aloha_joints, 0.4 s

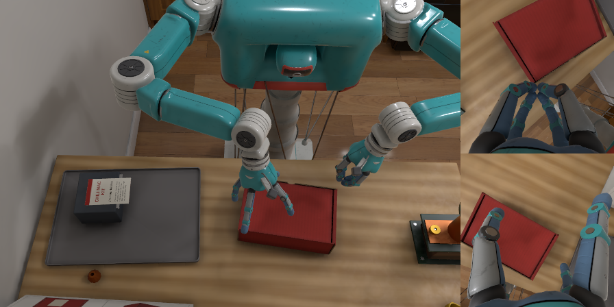R joints 92 45 -72 96 -99 76 5, 539 -92 1000, 35 15 -92, -34 -90 -28, 126, tips 0 -71 124, 94 0 110, 0 70 123, -96 0 108. L joints 82 58 -68 114 -88 68 -8, 447 117 969, 15 -36 -92, 11 -92 38, 7, tips 0 10 123, 10 0 123, 0 -10 124, -10 0 123. Torso joints 404. Base. Camera 944 -151 1899, -51 -2 -86, -3 100 0
[1.436, 1.016, -1.186, 1.993, -1.535, 1.186, -0.142, 0.06, 0.000, 0.010, 0.123, 0.010, 0.000, 0.123, 0.000, -0.010, 0.124, -0.010, 0.000, 0.123, 1.609, 0.788, -1.257, 1.681, -1.723, 1.333, 0.090, 1.00, 0.000, -0.071, 0.124, 0.094, 0.000, 0.110, 0.000, 0.070, 0.123, -0.096, 0.000, 0.108, 0.404, 0.000, 0.000, 0.000]

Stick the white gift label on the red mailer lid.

[1.490, 0.921, -1.220, 1.718, -1.484, 1.293, -0.089, 0.05, 0.000, 0.010, 0.123, 0.010, 0.000, 0.124, 0.000, -0.010, 0.123, -0.010, 0.000, 0.123, 1.625, 0.809, -1.267, 1.692, -1.710, 1.407, 0.254, 0.75, 0.000, -0.055, 0.123, 0.097, 0.000, 0.109, 0.000, 0.050, 0.123, -0.096, 0.000, 0.108, 0.404, 0.000, 0.000, 0.000]
